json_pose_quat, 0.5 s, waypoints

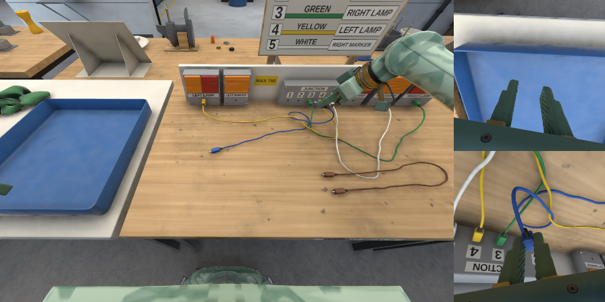R 640 -325 95, 37 32 -87, -65 76 0, 13. L 324 472 127, 15 -3 -99, 19 98 0, 30. Base. Head 0 53. Camera 192 0 427, 60 0 -80, 0 -100 0
{"right": {"position": [0.640, -0.325, 0.095], "rotation": [0.239, -0.333, 0.908, 0.090], "gripper": 0.013}, "left": {"position": [0.324, 0.472, 0.127], "rotation": [0.076, 0.097, 0.992, -0.009], "gripper": 0.030}, "base": [0.000, 0.000, 0.000], "head": [-0.001, 0.931]}

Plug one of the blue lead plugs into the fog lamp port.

{"right": {"position": [0.676, -0.496, 0.087], "rotation": [0.253, -0.087, 0.963, 0.020], "gripper": 0.000}}
